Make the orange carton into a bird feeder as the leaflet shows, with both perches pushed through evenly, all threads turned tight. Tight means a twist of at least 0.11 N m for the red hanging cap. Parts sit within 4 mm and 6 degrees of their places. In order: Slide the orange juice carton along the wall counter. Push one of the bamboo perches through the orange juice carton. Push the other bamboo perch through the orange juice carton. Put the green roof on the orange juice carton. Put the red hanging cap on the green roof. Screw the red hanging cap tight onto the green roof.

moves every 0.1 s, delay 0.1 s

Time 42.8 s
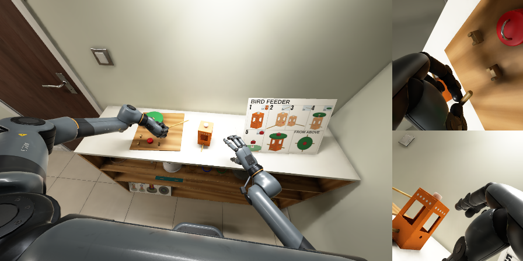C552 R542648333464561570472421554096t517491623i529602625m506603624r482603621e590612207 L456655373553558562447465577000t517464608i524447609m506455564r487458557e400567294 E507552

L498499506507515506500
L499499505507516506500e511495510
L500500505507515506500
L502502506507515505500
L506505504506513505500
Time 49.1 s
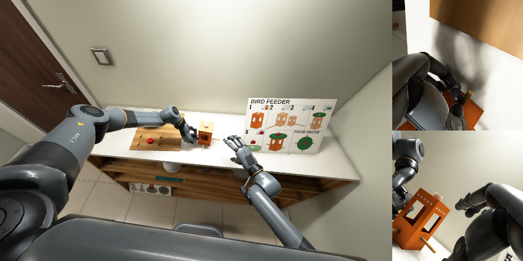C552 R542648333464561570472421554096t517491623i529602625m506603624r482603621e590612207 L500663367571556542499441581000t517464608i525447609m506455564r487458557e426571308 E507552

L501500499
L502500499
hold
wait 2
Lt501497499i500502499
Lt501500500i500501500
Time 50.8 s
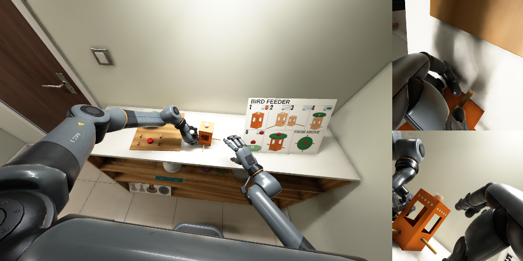C552 R542648333464561570472421554096t517491623i529602625m506603624r482603621e590612207 L501663367571556542499441581008t517471608i525437609m506456572r487460565e426571308 E507552

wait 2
L496498501
L489496503
L483494504
L481491504
L480486504
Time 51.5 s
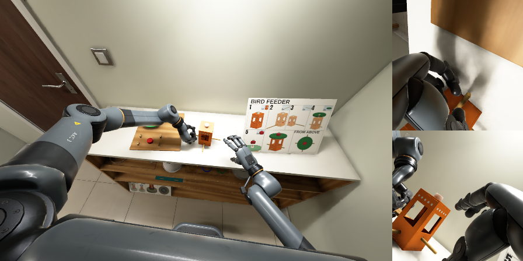C552 R542648333464561570472421554096t517491623i529602625m506603624r482603621e590612207 L497662368571556542499441581007t517471608i525437609m506456574r487460566e424570307 E507552

L480481505
L480477504
L480473505
L484478504
L492489502
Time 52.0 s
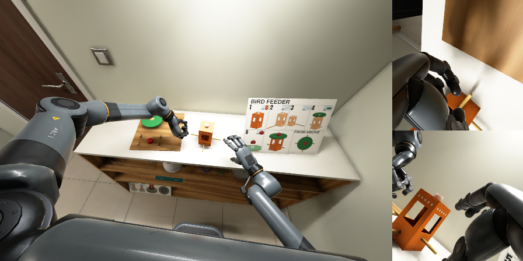C552 R542648333464561570472421554096t517491623i529602625m506603624r482603621e590612207 L486651370571556542499441581007t517471608i525437609m506456574r487460566e415563306 E507552

hold
L501500500
hold
hold
hold
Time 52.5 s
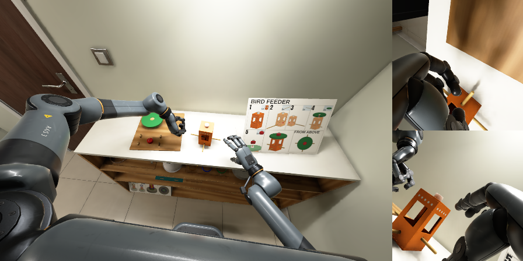C552 R542648333464561570472421554096t517491623i529602625m506603624r482603621e590612207 L484648371571556542499441581007t517471608i525437609m506456574r487460566e414561305 E507552

Lt500503503i500496505m500500504r500500501
Lt499514512i501483514m500496521r500502513
Lt500526515i503467515m500475541r500489539
Lt500532511i503467508m500445543r497453552
Lt501528502i502476499m500448526r495436538
Lm500467509r495447514
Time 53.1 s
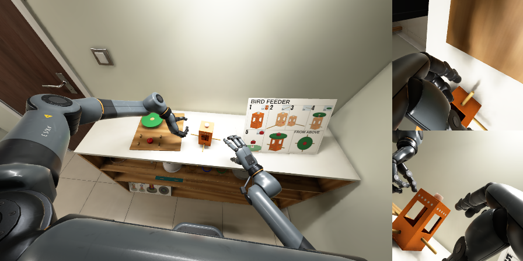C552 R542648333464561570472421554096t517491623i529602625m506603624r482603621e590612207 L484648371571556542499441581075t517502625i528400625m506419623r486434617e414561305 E507552

Lt500507498m500483500r498476500
Li500499500r499490498
hold
hold
R499497505495501506500i500501500m500501500 L495499500497494496500t500495502i499511502m500505500r501506500
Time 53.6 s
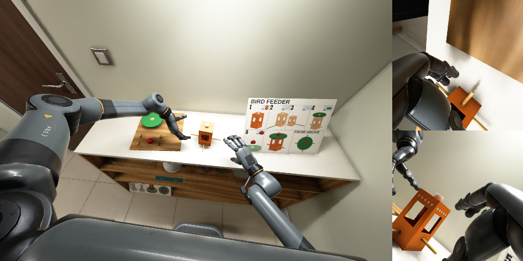C552 R542648333464561570472421554096t517491623i529602625m506603624r482603621e590612207 L484648371571556542499441581096t517513622i529394623m506393625r482393621e414561305 E507552

R498493510490502511500 L491499501494489492500t500490502i499511502m500511500r501512500
R497492512488502513500 L489500501492488490500t500488501i499510500m500512500r501512500
R497492512488502513500 L488499501492488489500t500489501i499510500m500511500r501512500
R497492511488502514500 L489499501493487489500t500493500i499510500m500512500r501512500
R498492511489502514500 L490499500493487490500i499511500m500512500r501512500
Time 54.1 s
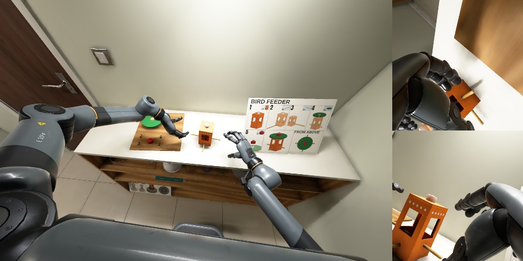C552 R540645338453565560490429569096t517491623i529602625m506603624r482603621e591613210 L479648371571550550474453584073t517498626i527410625m506408625r483409621e409565302 E507552

R498493511489502513500 L490499500493488490500t500497498i499510500m500512500r501512500
R498493512489502513500 L490499500493488489500t500492500i499510500m500512500r501512500
R498493512488501513500 L489499501493487489500t500489500i499512500m500512500r501511500
R498493511488501513500 L489499501493488490500t500489500i499506500m500505500r500505500
R498493511489501513500 L490498500492488490500t500490500i500505500m500505500r500503500
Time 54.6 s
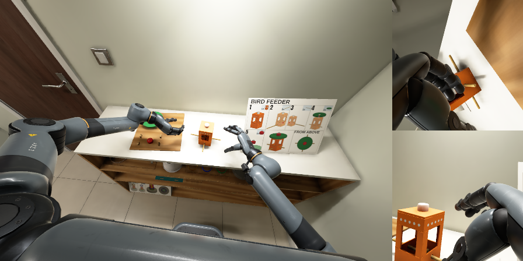C552 R539641344438563547508445583096t517491623i529602625m506603624r482603621e591614217 L473647372567544560446473580044t517488624i526428625m506427625r485428621e403570295 E507552

R498493511489501513500 L490498500492487489500t500489500
R499493512488500513500 L490499500493487489500t500498499i500504499m500503499e491506489
R498493512488500513500 L491499500493488489500t500499500i500501500m500501500r500501500
R498493512489500513500 L490499501493488490500t500499500
R497494512489500513500 L490498501493488490500t500492499i500503499m500502500
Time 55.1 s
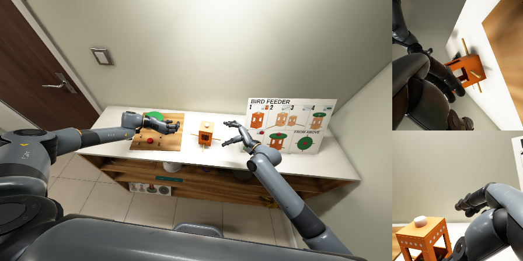C552 R537637350424554535520469593096t517491623i529602625m506603624r482603621e593613225 L468646372560541569426496567032t517480624i525431625m506431625r485430621e398574289 E507552

R494497515489499513500 L490498501493487490500t500497500i500499500m500499500
R490501519488499512500 L490499500493487489500i500499500m500499500
R484504525488499512500 L490499501493487489500m500499500
R480506527489499512500 L490498501493488490500
R486504518493499507500 L490498501492488490500
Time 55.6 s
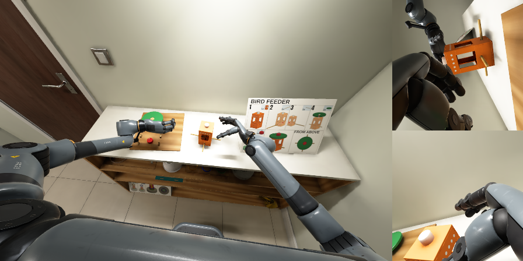C552 R530637360411540522522495597096t517491623i529602625m506603624r482603621e594612238 L462645373551540576414520546029t517476624i526431625m506430625r485430621e394578282 E507552

R496502506 L490499501493488489500
R501500499500500500500 L491497500493487489500
L491497500493487490500
L491497500493488490500
L490499501493488490500
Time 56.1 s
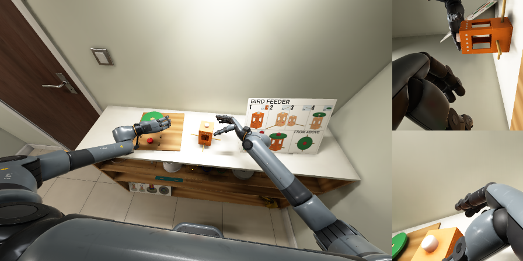C552 R528637363409537520522500598096t517491623i529602625m506603624r482603621e592611245 L456644374540543581412542522029t517476624i526431625m506430625r485430621e391581275 E507552

L489499502492487490500
L490498501493487490500
L491497501493487489500e497506486
L491497501493487489500
L490498501493488490500
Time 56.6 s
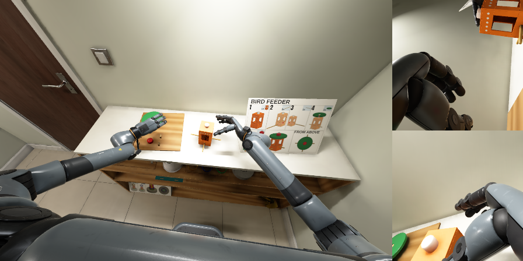C552 R528637363410538520522500598096t517491623i529602625m506603624r482603621e592611244 L450643375530547583421560494029t517476624i526431625m506430625r485430621e389585267 E507552

L490499501492488490500
L489498502492487490500
L489498502492486489500
L489499502493486489500
R500500500 L488501503493486490500
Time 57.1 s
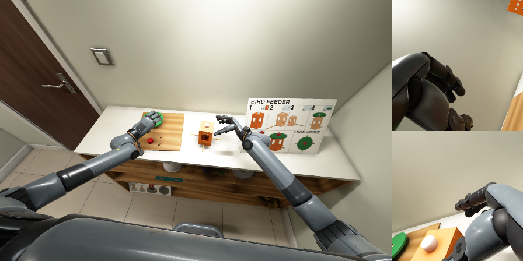C552 R528638363410538520522500598096t517491623i529602625m506603624r482603621e592611244 L445643375520555581439572467029t517476624i526431625m506430625r485430621e389591258 E507552

L487503504492487490500
L486506505492488490500
L486508507493488490500
L484509508493488490500
L483511508493488491500
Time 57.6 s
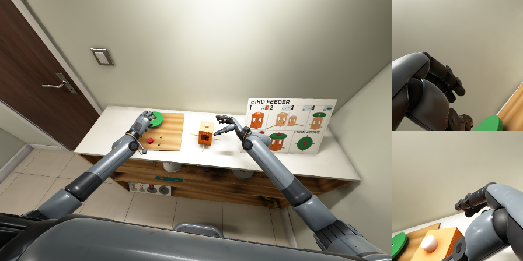C552 R528638363410538520522500598096t517491623i529602625m506603624r482603621e592611244 L437646378513563577464575445029t517476624i526431625m506430625r485430621e399604247 E507552

L481516507493487491500
L480520507492487490500
L482517508493488491500
L489511506495492494500
L496504502
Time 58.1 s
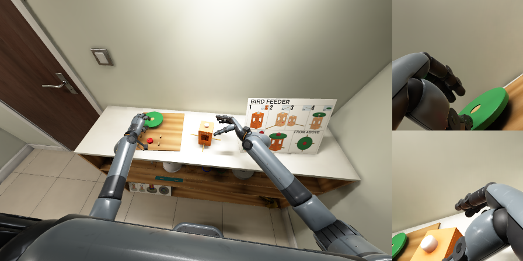C552 R528638363410538520522500598096t517491623i529602625m506603624r482603621e592611244 L427654382509570570490571430029t517476624i526431625m506430625r485430621e430621245 E507552

hold
hold
hold
hold
R501500501 L500499501
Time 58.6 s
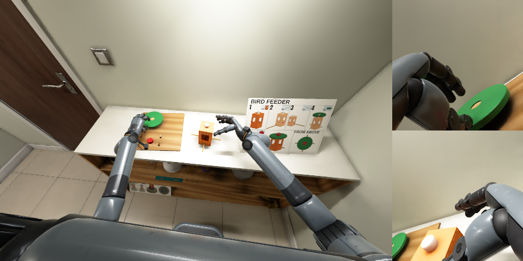C552 R528638363410538520522500598096t517491623i529602625m506603624r482603621e592611244 L427654382508571570491571430029t517476624i526431625m506430625r485430621e433621246 E507552

L500499501
R501500500
hold
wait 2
R497508501 L501507499
R494516502 L502515497
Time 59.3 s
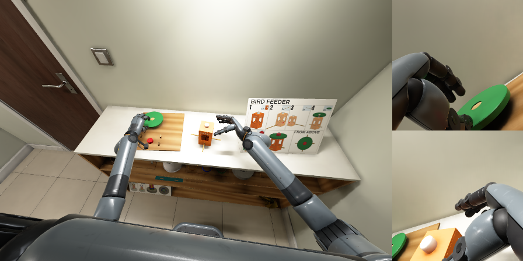C552 R528638363410538520522500598096t517491623i529602625m506603624r482603621e593611244 L427654382508571570491571430029t517476624i526431625m506430625r485430621e433621246 E507552

R492519502 L501518496
R491518502 L500515497
R491518502 L501511498
R492517502 L501508499
R492516502 L501507500
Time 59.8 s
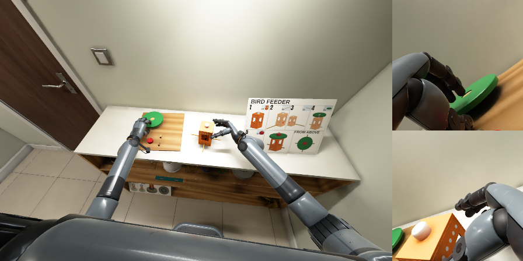C552 R524647364409538520522500598096t517491623i529602625m506603624r482603621e590612248 L428662381508571570492571430029t517476624i526431625m506430625r485430621e425619246 E507552

R492514502 L500506500
R495509502 L500505500
L500504501t499504501
hold
Lt498507501
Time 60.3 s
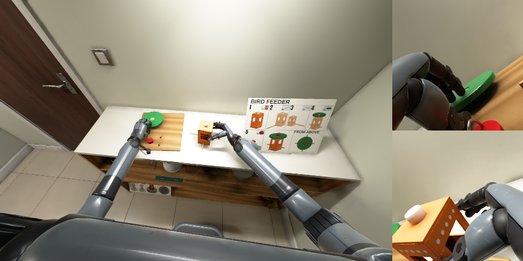C552 R521653365409537520522500598096t517491623i529602625m506603624r482603621e588612251 L428664381508571570491571430024t518472623i526431625m506430625r485430621e420618247 E507552

Rt500503501i500498500m500497500r500497500 Lt499508501
Rt500508501i499493500m500491500r501491500 L500501502t499509501
Rt500511500i499490499m500487500r501487500 L500500504t499510501
Rt500509500i499493499m500487500r501488500 L501500506
Ri499493499m500488500r501488500 L502501508t498508501
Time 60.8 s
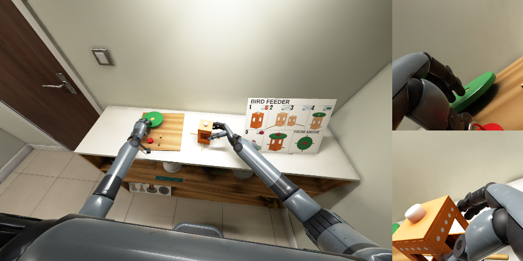C552 R521653365410538520522500598080t517498625i528593626m506595624r483594621e588612251 L428663382508571570492571430027t517474623i526431625m506430625r485430621e421618247 E507552

Rt500506499i499490500m500495500r500495500 L502502510
Rt500502500i500499500m500501500r500498500 L502502511
Rt500511501i500499500m500499500 L501502512t499507502
Rt501518501i500494501m500497500 L502502512
Rt501519500i499491500m500495499 L502503511500500500500
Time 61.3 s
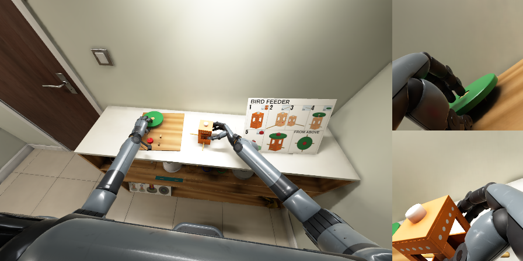C552 R521653365410538520522500598069t517503624i527588625m506588624r484585621e588612251 L428662387508571570492571430029t516477623i526431625m506430625r485430621e422617252 E507552

Rt501518499i499488499m500491499r500498500 L503504511
Ri499488499 L502504512t500506500
Rr500498500 L502503512t500507500
Ri499490500 L502503507
L502503503
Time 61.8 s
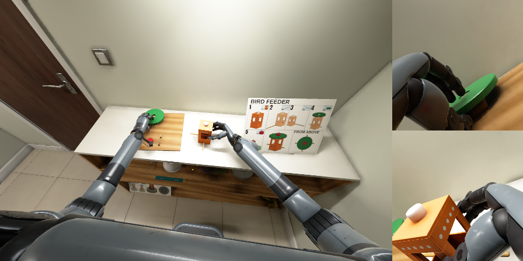C552 R521653365410538520522500598066t517505624i527587625m506587624r484583621e588612251 L429663393508571570492571430029t516476624i526431625m506430625r485430621e419615259 E507552

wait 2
Lt500506501
hold
Lt501506501
R499501502
Rt502519500
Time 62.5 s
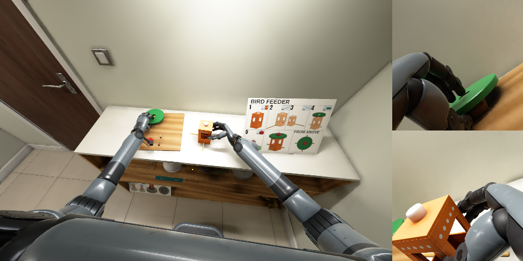C552 R521653365410538520522500598066t517505624i527587625m506587624r484583621e588612251 L429663393508571570492571430029t517476624i526431625m506430625r485430621e419615260 E507552

hold
hold
Lt500497500i499506500m500505500r500505500
Lt500496500
Lt500496500i499506500m500505500r500505500
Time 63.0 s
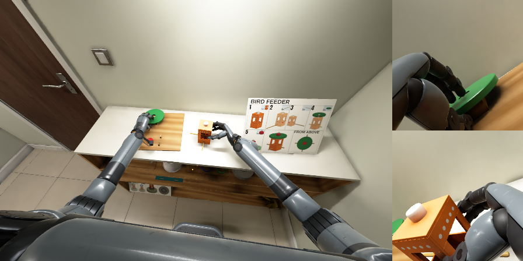C552 R521653365410538520522500598066t517505624i527587625m506587624r484583621e588612251 L429663393508571570492571430024t517474623i525434625m506433625r486433621e419614260 E507552

Lt500499500i500504500m500505500r500505500
R500501500 Li500502499m500501499r501506500
Lt501494499i500504499m500501499
Lt501492498m500501499
Lt501492498i500505499m500502500
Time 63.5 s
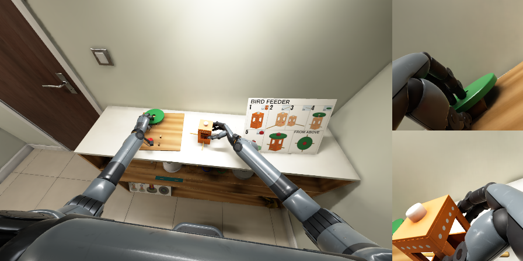C552 R521653365410538520522500598066t517505624i527587625m506587624r484583621e588612251 L429663393508571570492571430020t517473624i525437625m506435624r486440621e419614260 E507552

Lt501492498m500503499r500502499
hold
Lm500503499
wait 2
L499495499502500500500
L499490498504500499500
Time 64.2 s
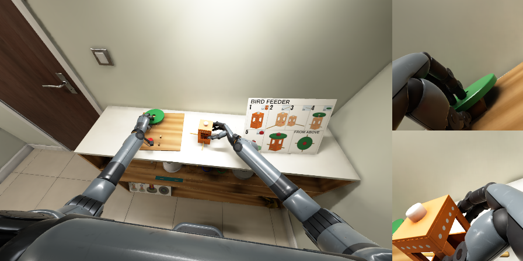C552 R521653365410538520522500598066t517505624i527587625m506587624r484583621e588612251 L429663393508570571492571430018t517472623i525437625m506436624r486440621e419614260 E507552

L499488497505500499500i500505499
L500487497505500499500i500505498m500501500
L500487496506500499500t500497500m500501500
L500486496507500499500i500503499
L499484495508500499500m500501500
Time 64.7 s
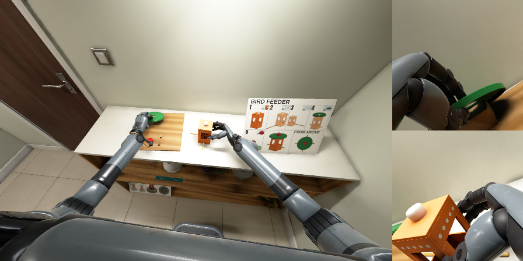C552 R521653365410538520522500598066t517505624i527587625m506587624r484583621e588612251 L429656391509563577493577437009t517466622i525442623m506439624r486441620e413612257 E507552

L499482495509500499500t500498499i500502500m500501500
L499480494511500499500t500498499m500502500
L500478493513500499500t500498500
L500477493514500498500t499504502i500498501m500500501r500501501
L499476493515500498500t499501502i500501501m500503501r500504501e492495501
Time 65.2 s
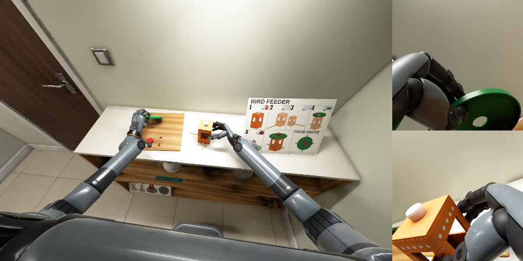C552 R521653365410538520522500598066t517505624i527587625m506587624r484583621e588612251 L429646388510548587494588452004t517463622i524444623m506441624r486441620e407609255 E507552

L499476493515500498500t500499501
L500478494513500498500t500496500i500503500m500505500r501506500
L500487497508500499500t500499500i500499500m500505500
Lt500499500i500499500m500501500r500504499
Lt501495498i500502499m500500499
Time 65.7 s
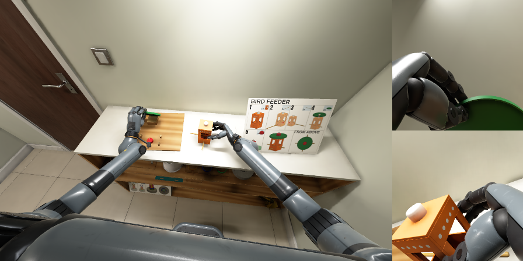C552 R521653365410538520522500598066t517505624i527587625m506587624r484583621e588612251 L428634385511527596497596474003t517465624i524444625m506445625r487447621e405608254 E507552

Lt501491497i500506498r500501500
L500500500m500501499
Lt500494498m500502499r500501500
R500500500 L507495494503502499500t501489497i499507498m500503499r500503498
R500498499500501500500 L521485485509504498500t502483494i499510496m500505498r500504498
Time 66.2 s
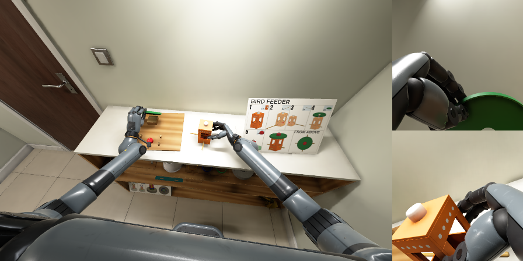C552 R521653365410538520522500598066t517505624i527587625m506587624r484583621e588612251 L428633385511526596497597474001t517463623i524445624m506445624r487449621e405608255 E507552

R499496498 L530478478513505497500
R499492498500502501500 L533475476513506497500t502483494i499511496r500502499
R499488497500503501500 L534475475514507497500
R499486495500504500500 L533475476514507497500e501501499
R498484495500504500500 L533476476514506497500m500505498e502501500
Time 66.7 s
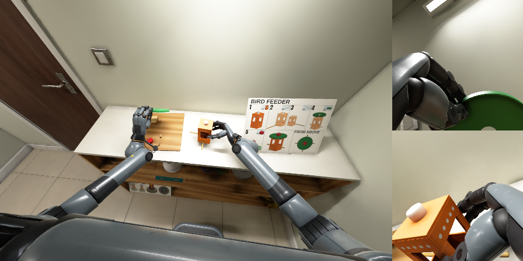C552 R521650364410537523525500597066t517505624i527587625m506587624r484583621e584615246 L443622374521505598500600495000t517461623i524445624m506445624r487450620e406609250 E507552

R498483494500505500500 L532476477514506497500
R499482493501505500500 L533476477514507496500
R499481491501505500500 L533476477514507496500
R499480490500504500500t500518499m500493499 L533477478513506497500
R499480490500504500500e490504485 L533479479512506498500
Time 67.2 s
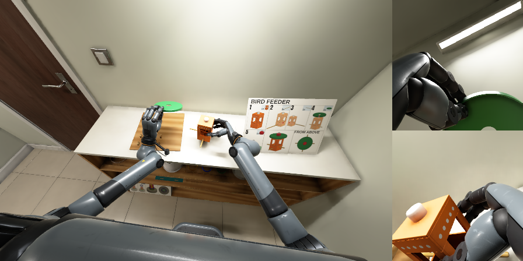C552 R521640361413538531533500594066t517505624i527587625m506587624r484583621e573620236 L462608361532479592507598520000t517461623i524445624m506446624r487450620e408611250 E507552

R499481489500504501500e496502486 L532483481510505498500
R499482489500504501500e496502486 L532487482509504498500
R498483489500504500500e497501487 L533490483508504498500
R499485489500504500500e500500489 L531493484506503498500
R499486490t503518499e502500490 L531496486505503499500
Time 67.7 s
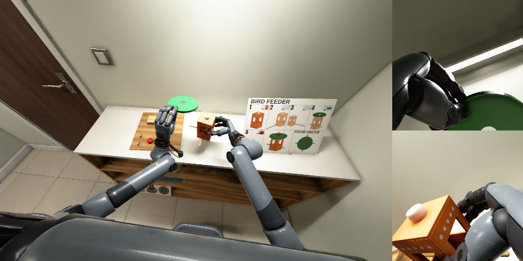C552 R520630355416538538541500591066t516505624i527587625m506587624r484583621e569622228 L480599351538461584513592536000t517461623i524445624m506446624r487450620e414614253 E507552

R498488491501502500500e501500492 L531499487504502499500
R499492493e502500494 L530501488503501499500
R500494496500501501500e503499497 L530503488502501500500
R500497498e503499499 L530503488502502500500
Re502500500 L530503489502502500500
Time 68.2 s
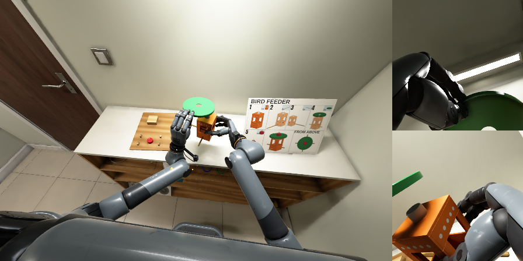C552 R520624351417538541545500589066t517505624i527587625m506587624r484583621e570622224 L497598343540455580516589542000t517461623i524445624m506446624r487450620e423617255 E507552

R500500499 L524502491502501500500
L511501496
hold
R499500500
hold
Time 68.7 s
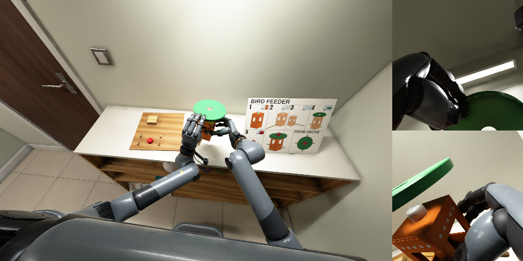C552 R520624351417537541545500589066t517505624i527587625m506587624r484583621e570622224 L506599340541453578517588544000t517461623i524445624m506446624r487450620e429619256 E507552

hold
hold
R501499499 L500500499
Lt501484494i499512495r500501500
hold
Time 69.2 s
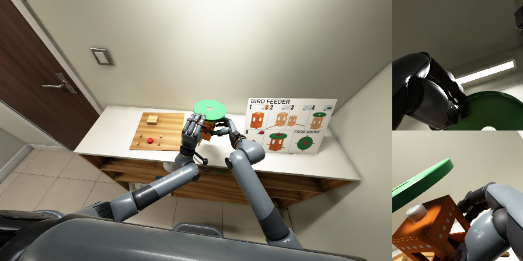C552 R520624351417537541545500589066t517505624i527587625m506587624r484583621e570622224 L506599340541453578517588544000t517461623i524445624m506446624r487450620e428619256 E507552

hold
L499505500502500499500
L498509500504500498500
L498511500505500498500
L498511501504500499500
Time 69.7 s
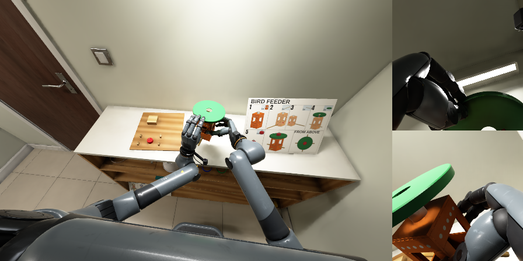C552 R520624351417537541545500589066t517505624i527587625m506587624r484583621e570622223 L505601340540449576519586547000t517461623i524446624m506445625r487450621e430619257 E507552

L498511500504500499500
L498509500504500498500
L499506500
L500502500501500500500
hold
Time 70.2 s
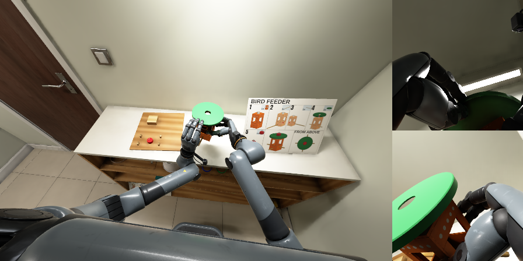C552 R520624351417537541545500589066t517505624i527587625m506587624r484583621e570622223 L504606340539444573521583552000t517461623i524446624m506445625r487450621e434618261 E507552

hold
L500502501
L500504501501500499500
L500505501
L500505501
